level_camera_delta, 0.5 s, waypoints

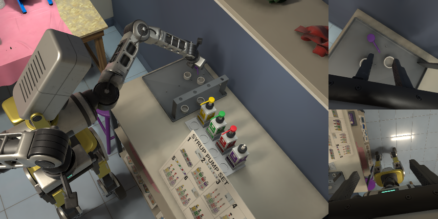R -191 716 233, 0 100 0, -79 0 -62, 110. L 225 1178 1027, 32 87 36, 76 -1 -64, 42. Base. Camera 1302, 3 84 54, 100 -4 0

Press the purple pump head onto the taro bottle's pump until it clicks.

R500500500500500500500 L496551564502501500500 B500500500
